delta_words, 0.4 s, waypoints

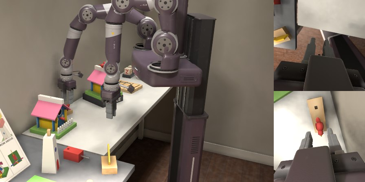R -355 655 1605, -1 100 0, -82 -1 57, 40. L -90 582 1282, 0 100 0, 35 0 93, 22. Base. Camera 734, 1 34 94, 100 -4 0

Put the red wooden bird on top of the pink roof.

R left 3 down 44 near 3 tipaway 0 L right 0 B500500500
